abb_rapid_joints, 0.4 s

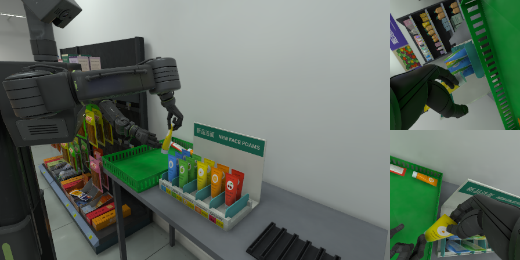R joints 99 -1 -102 85 78 -74 95, 474 141 262, -28 11 -95, 96 -4 -29, 3, tips 13 31 105, 19 47 105, 6 47 105, -8 34 49, -18 34 44. L joints 29 78 -78 132 -55 -25 33, 419 199 169, 93 3 -37, -3 100 2, 44, tips 13 -11 105, 20 -67 105, 5 -68 106, -9 -34 52, -18 -34 47. Torso joints 829. Base. Camera 253 -796 535, 32 90 -28, 94 -33 1
T_ROB_R: MoveAbsJ [98.5,-1.4,-101.5,85.4,78.4,-74.1,94.8], vmax, fine, tool0;
T_ROB_R: g_MoveTo 3.1;
T_ROB_R: Set_thumb [12.9,31.2,104.6];
T_ROB_R: Set_index [19.5,47.0,105.3];
T_ROB_R: Set_middle [6.1,46.8,105.2];
T_ROB_R: Set_ring [-7.9,34.0,48.5];
T_ROB_R: Set_little [-17.8,33.7,43.7];
T_ROB_L: MoveAbsJ [29.5,78.1,-78.1,132.0,-55.0,-24.7,33.5], vmax, fine, tool0;
T_ROB_L: g_MoveTo 43.6;
T_ROB_L: Set_thumb [12.5,-11.0,104.6];
T_ROB_L: Set_index [19.7,-66.7,105.3];
T_ROB_L: Set_middle [5.1,-67.6,105.8];
T_ROB_L: Set_ring [-8.7,-34.2,51.6];
T_ROB_L: Set_little [-18.3,-33.6,47.4];
Set_torso [828.5];
Set_base [0.0,0.0,0.0];

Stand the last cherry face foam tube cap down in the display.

T_ROB_R: MoveAbsJ [113.3,14.6,-105.5,105.0,82.4,-68.0,88.3], vmax, fine, tool0;
T_ROB_R: g_MoveTo 0.0;
T_ROB_R: Set_thumb [14.1,44.8,99.6];
T_ROB_R: Set_index [18.2,40.1,102.8];
T_ROB_R: Set_middle [5.0,39.6,101.9];
T_ROB_R: Set_ring [-8.9,34.9,47.6];
T_ROB_R: Set_little [-17.6,33.8,43.5];
T_ROB_L: MoveAbsJ [25.9,77.9,-75.0,127.4,-56.4,-34.5,51.2], vmax, fine, tool0;
T_ROB_L: g_MoveTo 43.3;
T_ROB_L: Set_thumb [12.3,-10.5,104.6];
T_ROB_L: Set_index [19.6,-66.9,105.3];
T_ROB_L: Set_middle [5.1,-67.7,105.7];
T_ROB_L: Set_ring [-8.6,-33.4,55.3];
T_ROB_L: Set_little [-17.7,-33.8,49.0];
Set_base [0.1,0.1,0.0];
